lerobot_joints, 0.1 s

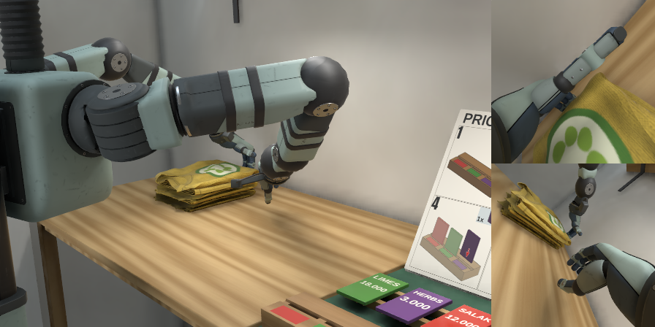R joints 106 50 40 112 -15 16 -87, 542 -120 60, 36 31 -88, 66 58 48, 28, tips 13 19 104, 18 60 105, 3 60 105, -10 60 102. L joints 109 -14 -4 54 -8 -19 6, 691 66 41, -4 1 -100, -97 24 4, 33, tips 103 -4 28, 17 -50 104, 4 -50 105, -10 -51 102. Torso joints 672. Base. Camera -589 -969 465, 76 61 -23, 61 -79 -5
{"right_j1.pos": 106.4, "right_j2.pos": 50.2, "right_j3.pos": 39.5, "right_j4.pos": 112.4, "right_j5.pos": -14.6, "right_j6.pos": 15.5, "right_j7.pos": -87.2, "right_grip.pos": 35, "right_thumb_x.pos": 12.7, "right_thumb_y.pos": 18.8, "right_thumb_z.pos": 104.3, "right_index_x.pos": 17.8, "right_index_y.pos": 59.9, "right_index_z.pos": 105.1, "right_middle_x.pos": 3.4, "right_middle_y.pos": 59.6, "right_middle_z.pos": 104.8, "right_ring_x.pos": -10.1, "right_ring_y.pos": 60.3, "right_ring_z.pos": 102.0, "left_j1.pos": 108.9, "left_j2.pos": -13.9, "left_j3.pos": -3.8, "left_j4.pos": 53.8, "left_j5.pos": -8.2, "left_j6.pos": -19.4, "left_j7.pos": 5.7, "left_grip.pos": 41, "left_thumb_x.pos": 103.3, "left_thumb_y.pos": -4.3, "left_thumb_z.pos": 28.3, "left_index_x.pos": 17.0, "left_index_y.pos": -49.9, "left_index_z.pos": 104.5, "left_middle_x.pos": 3.6, "left_middle_y.pos": -50.0, "left_middle_z.pos": 105.2, "left_ring_x.pos": -10.4, "left_ring_y.pos": -50.5, "left_ring_z.pos": 102.0, "t1.pos": 672.2, "forward.pos": 0.0, "left.pos": 0.0, "turn_left.pos": 0.0}

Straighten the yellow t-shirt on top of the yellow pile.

{"right_j1.pos": 106.4, "right_j2.pos": 50.2, "right_j3.pos": 39.5, "right_j4.pos": 112.4, "right_j5.pos": -14.6, "right_j6.pos": 15.5, "right_j7.pos": -87.2, "right_grip.pos": 35, "right_thumb_x.pos": 12.5, "right_thumb_y.pos": 18.2, "right_thumb_z.pos": 104.3, "right_index_x.pos": 18.0, "right_index_y.pos": 60.7, "right_index_z.pos": 104.5, "right_middle_x.pos": 3.4, "right_middle_y.pos": 59.5, "right_middle_z.pos": 104.8, "right_ring_x.pos": -10.0, "right_ring_y.pos": 60.5, "right_ring_z.pos": 101.9, "left_j1.pos": 109.9, "left_j2.pos": -14.0, "left_j3.pos": -3.7, "left_j4.pos": 56.0, "left_j5.pos": -8.3, "left_j6.pos": -18.3, "left_j7.pos": 5.6, "left_grip.pos": 40, "left_thumb_x.pos": 103.4, "left_thumb_y.pos": -3.2, "left_thumb_z.pos": 28.3, "left_index_x.pos": 17.5, "left_index_y.pos": -46.9, "left_index_z.pos": 105.5, "left_middle_x.pos": 3.7, "left_middle_y.pos": -50.1, "left_middle_z.pos": 104.8, "left_ring_x.pos": -10.8, "left_ring_y.pos": -50.5, "left_ring_z.pos": 101.8, "t1.pos": 672.2, "forward.pos": 0.0, "left.pos": 0.0, "turn_left.pos": 0.0}
